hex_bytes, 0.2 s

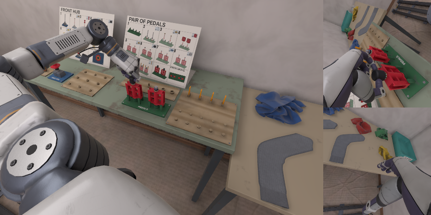R 574 279 -151, 0 100 0, 74 0 68, 96, tips 15 -12 123, 21 106 124, 4 106 125, -13 107 122, -28 104 102. L -123 410 567, 17 95 26, -83 0 55, 12, tips 18 -28 107, 18 -64 108, 6 -45 63, -10 -43 56, -22 -42 51. Base. Head 47 46. Camera 533, 0 72 70, 100 0 0

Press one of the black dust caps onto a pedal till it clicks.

80080080080080080000080080080080080080080080080080080080080080080081D7FF852800800800FFF800800800800800800800800800800800800800800800800800800800800
